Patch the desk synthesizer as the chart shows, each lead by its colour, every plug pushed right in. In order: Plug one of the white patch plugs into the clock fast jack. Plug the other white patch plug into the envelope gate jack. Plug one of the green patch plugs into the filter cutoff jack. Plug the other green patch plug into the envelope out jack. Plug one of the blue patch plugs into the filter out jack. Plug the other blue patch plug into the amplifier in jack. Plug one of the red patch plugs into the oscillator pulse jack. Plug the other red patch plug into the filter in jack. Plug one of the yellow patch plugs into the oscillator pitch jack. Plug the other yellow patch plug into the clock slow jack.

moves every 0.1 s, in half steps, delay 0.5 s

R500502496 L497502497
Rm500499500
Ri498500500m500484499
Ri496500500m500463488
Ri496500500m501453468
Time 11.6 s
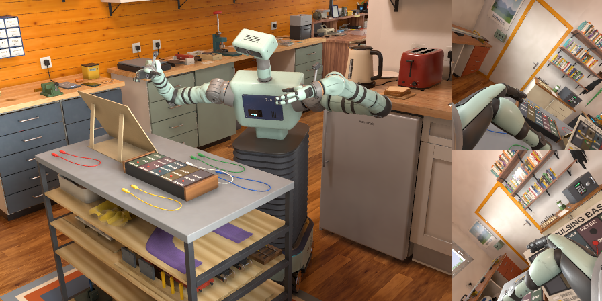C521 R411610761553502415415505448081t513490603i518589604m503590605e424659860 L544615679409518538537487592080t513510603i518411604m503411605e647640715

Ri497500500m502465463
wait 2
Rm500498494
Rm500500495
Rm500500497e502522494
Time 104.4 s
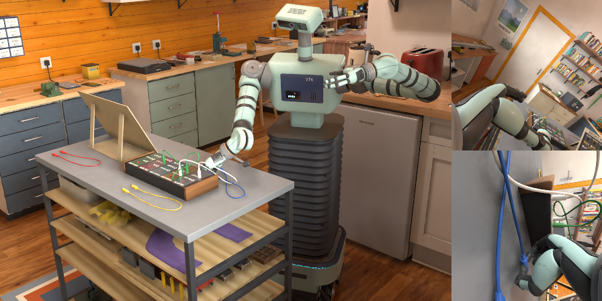C521 R472688675465579551416498445003t515526590i516547591m506536560e508667736 L582595653409518539537487592080t513510603i518411604m503411605e684619693

R496428499469508481500t501513494i502488493
R497434497469510481500t502513493i501487491m500500498e517484485
R495436496470510484500t503515492i501485490m500501498e513482484
R493440497470510484500e512482485
R490444498468510483500t503511495i502489493e506484490
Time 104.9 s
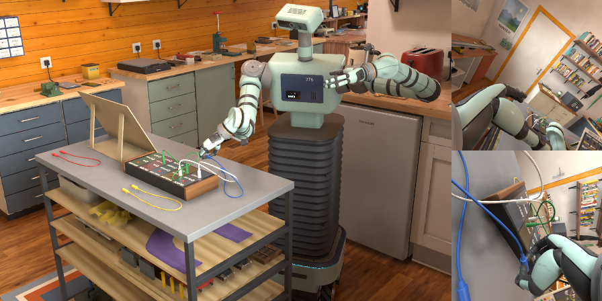C521 R473670674475588540414498449002t515527590i516547592m506537556e510665733 L582595654409518539537487592080t513510603i518411604m503411605e684619693

R475452503467508485500t502506497i501492495
R461464511467508485500
R451478515467510485500
R443490518467510487500i501493496
R441500519467510487500
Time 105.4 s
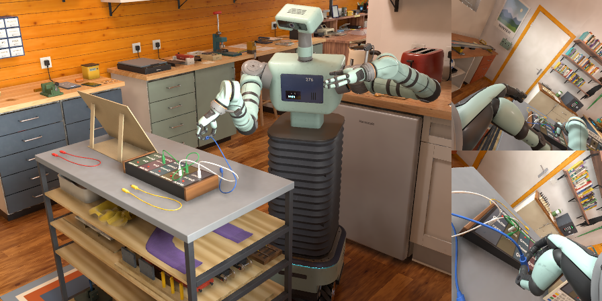C521 R473651674493599512410499457002t514527590i516547593m506537553e513659729 L582595653409518539537487592080t513510603i518411604m503411605e684619693

R442506520466510489500
R442508520466510489500e474530528
R441512518466508489500e470532533
R439518519465508490500e462538547
R439524519465510490500t501508497e453544565
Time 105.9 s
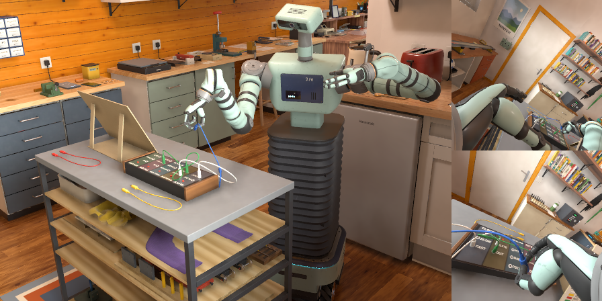C521 R462643677507598480406499466003t515527590i515547592m506538553e508658729 L582595654409518539537487592080t513510603i518411604m503411605e684619693

R444536517463510490500t501509496i502491495e456550577
R450548512463508490500t501511495i502490493e479554575
R464564503462508492500t502512494i503488492e506558571
R478578496464510492500t502513493i501487491e525558572
R488578493472508495500t503515492i502486490e517550576
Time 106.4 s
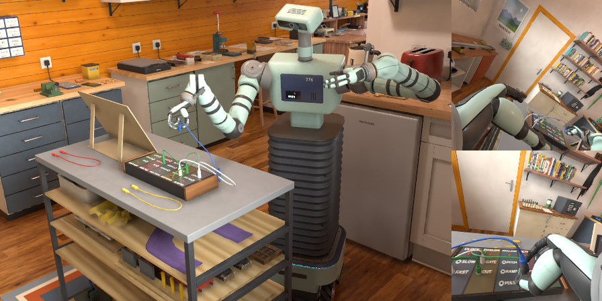C521 R446646682513585448403499474003t515527590i515547592m506538553e498666739 L582595653409518539537487592080t513510603i518411604m503411605e684619693

R495568491480506496500e512538567
R498552493488504497500
R498534493t502513493i503488492
R498520495t501509496i502492495
Rt500506497i501494496
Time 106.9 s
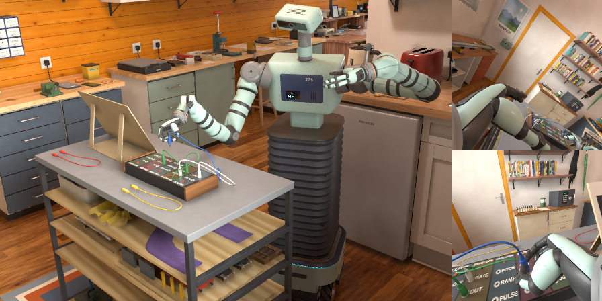C521 R437660683513562423401500483002t515527590i516546592m506538553e494680758 L582595653409518539537487592080t513510603i518411604m503411605e684619693

hold
hold
Rt501507497
hold
hold
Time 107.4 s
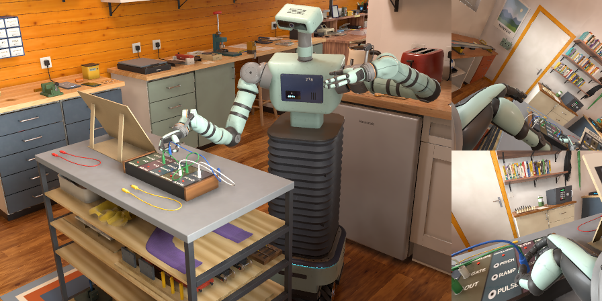C521 R437669682512556418401500485002t516527590i516546592m506538553e496685767 L582595653409518539537487592080t513510603i518411604m503411605e684619693

R496512494
R495520491
R495518491
R495514496
R496512499
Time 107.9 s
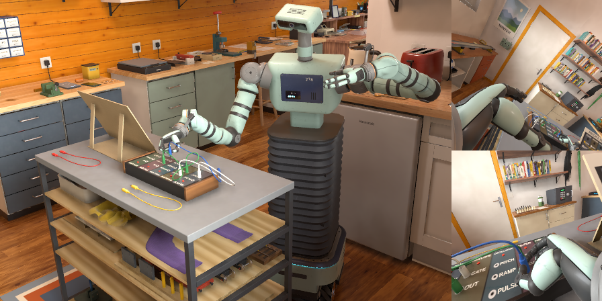C521 R437669682512556418401500485003t515527590i515547592m506538553e496685767 L582595654409518539537487592080t513510603i518411604m503411605e684619693

R498512499
R499512497
R496512499i502492496
R496510500503500508500t501509496i502491495
R497510503505500515500t500510495i502490494
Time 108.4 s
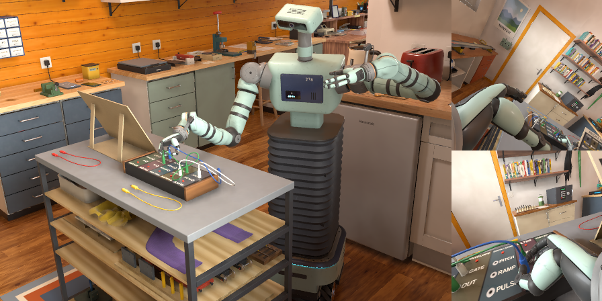C521 R437672681512556418401500485003t515527590i515547592m506538553e496685767 L582595654409518539537487592080t513510603i518411604m503411605e684619693

R497508503506500517500t500512495i501489493
R495508502506500517500t500514494i502487492
R496508500t500515492i503486491
R496508500501500503500
hold
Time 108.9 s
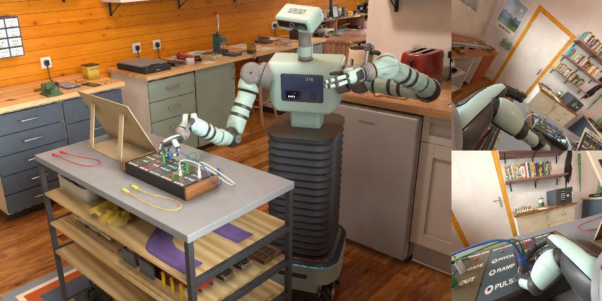C521 R437673681510558419401496485002t517527590i517546592m506538553e496685768 L583595654409518539537487592080t513510603i518411604m503411605e684619693

hold
hold
Rt499518489i504483487
R496508500t499519488
R496510500t500521488i505481486
R496514500
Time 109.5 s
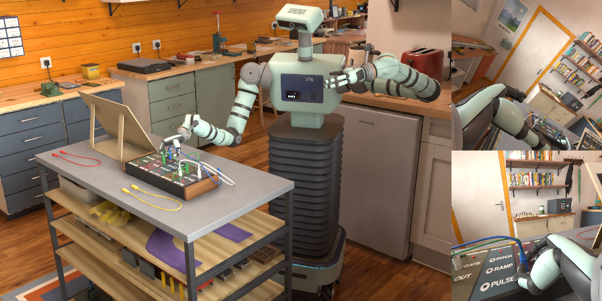C521 R437673681504560420402486485002t518527590i516546592m506538553e497686770 L582595654409518539537487592080t513510603i518411604m503411605e684619693

R497516501
R497516501
R496518500
R496520500
R497520501
R497522501
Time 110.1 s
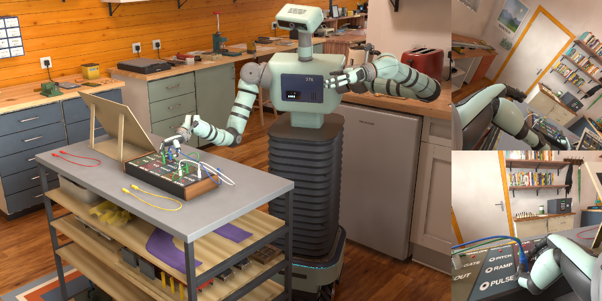C521 R437674682504560420402486485002t518528591i515547592m506538553e497686770 L583595654409518539537487592080t513510603i518411604m503411605e684619693

R496522499t498519487i505480485
R496524499
R498520499
R498522499
R496524499503500499500
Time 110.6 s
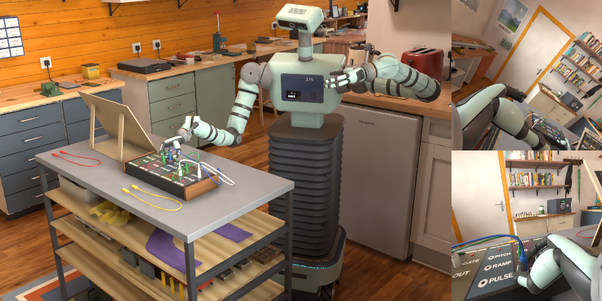C521 R437675682504560420402486485001t519529591i515547592m506538553e497687771 L583595654409518539537487592080t513510603i518411604m503411605e684619693

R496526499
R496526499
hold
hold
R496514499501500498500t498515492i503484490
